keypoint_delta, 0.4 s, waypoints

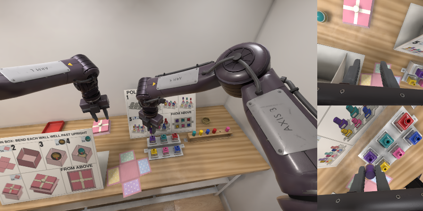R -36 548 408, 0 100 0, 82 0 -57, 20. L -282 483 433, 0 100 0, 95 0 31, 40. Base. Camera 697, 0 68 74, 100 0 0

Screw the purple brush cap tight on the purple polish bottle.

R502499501516501490484501512 L500500500 B500500500
